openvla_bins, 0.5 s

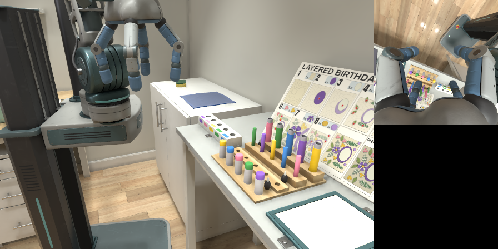R -92 -100 495, 3 92 38, -3 -38 92, 112, tips 0 -64 158, 67 0 158, 0 67 158, -67 0 158. Base. Camera 406, -3 -92 -38

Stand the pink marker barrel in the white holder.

205 126 184 127 155 138 112 128 144 128 115 128 128 128 115 128 141 128 128 128 128 128
